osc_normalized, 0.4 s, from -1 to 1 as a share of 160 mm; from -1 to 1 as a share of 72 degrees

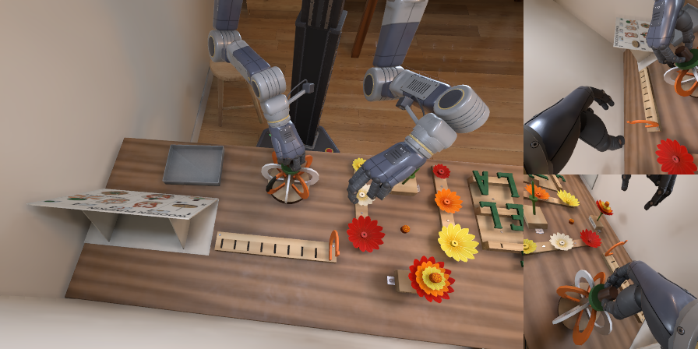R 443 69 184, 0 0 -100, 69 73 0, 18, tips 15 30 124, 23 63 125, 6 63 125, -10 41 57, -21 40 52. L 534 275 305, 36 5 -93, -58 79 -18, 63, tips 15 -8 124, 24 -85 126, 6 -86 125, -10 -40 66, -21 -39 59. Base. Camera 834 150 908, -39 -18 -90, -34 94 -4

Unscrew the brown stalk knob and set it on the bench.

[0.012, -0.006, 0.001, -0.001, -0.002, 0.670, 0.94, 0.000, 0.000, 0.000, 0.000, 0.000, 0.000, 0.000, 0.000, 0.000, -0.003, 0.016, -0.009, -0.002, 0.006, -0.009, 0.000, 0.000, 0.000, 0.000, 0.000, 0.000, -0.30, 0.000, 0.000, 0.000, 0.000, 0.000, 0.000, 0.000, 0.000, 0.000, 0.000, 0.000, 0.000, 0.000, 0.000, 0.000, 0.000, 0.000, 0.000]
